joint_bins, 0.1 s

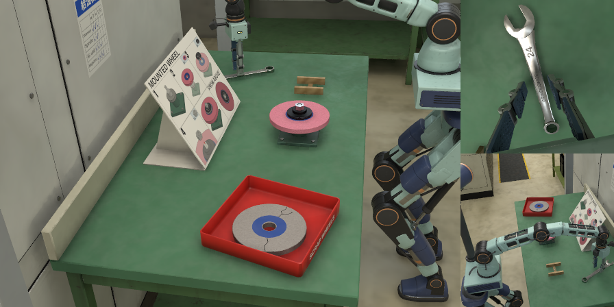R joints 4 67 -6 35 6 78 -35, 720 -72 40, 0 0 -100, 46 -89 0, 44. Torso joints 297. Base. Camera 290 1868 935, 20 -82 -54, -98 -21 -5

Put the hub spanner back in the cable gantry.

127 116 128 143 128 125 128 111 128 128 128 128
